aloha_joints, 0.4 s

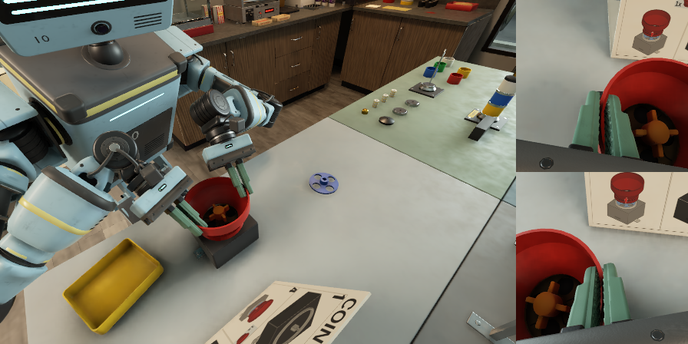R joints 100 43 -64 136 41 -99 -107, 507 -157 139, 74 6 -68, 8 -100 0, 6. L joints 95 16 -62 118 -147 92 52, 533 -27 141, 68 -35 -65, -46 -89 -1, 8. Torso joints 376. Base. Camera 767 -310 550, -41 59 -69, 84 54 -3
[1.655, 0.281, -1.073, 2.053, -2.559, 1.602, 0.906, 0.07, 1.741, 0.753, -1.119, 2.370, 0.710, -1.722, -1.876, 0.05, 0.376, 0.000, 0.000, 0.000]

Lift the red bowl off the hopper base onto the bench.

[1.656, 0.280, -1.073, 2.053, -2.559, 1.603, 0.906, 0.00, 1.743, 0.752, -1.117, 2.371, 0.714, -1.724, -1.876, 0.00, 0.376, 0.000, 0.000, 0.000]
